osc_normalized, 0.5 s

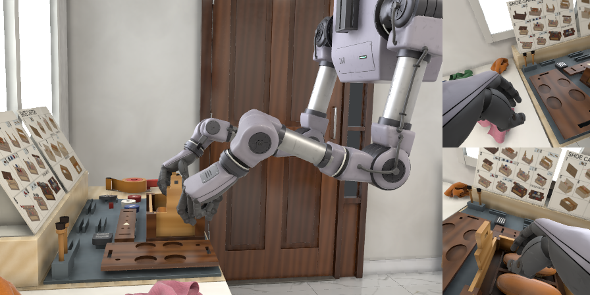R 534 -219 138, 1 36 -93, 99 -14 -4, 19, tips 15 30 124, 22 64 126, 5 64 125, -11 40 66, -27 38 59. L 503 188 177, -3 -39 -92, -100 -6 6, 21, tips 15 -29 124, 22 -65 125, 5 -65 125, -11 -40 66, -27 -38 59. Base. Camera 621 1129 438, -17 -98 -12, -99 17 2

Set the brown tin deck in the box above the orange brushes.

[0.000, 0.000, 0.000, 0.000, 0.000, 0.000, 0.60, 0.000, 0.000, 0.000, 0.000, 0.000, 0.000, 0.000, 0.000, 0.000, 0.000, 0.000, 0.000, 0.000, 0.000, 0.000, 0.309, -0.287, -0.299, -0.268, 0.013, 0.057, 0.56, 0.000, 0.000, 0.000, 0.000, 0.000, 0.000, 0.000, 0.000, 0.000, 0.000, 0.000, 0.000, 0.000, 0.000, 0.000, 0.000, 0.000, 0.000]
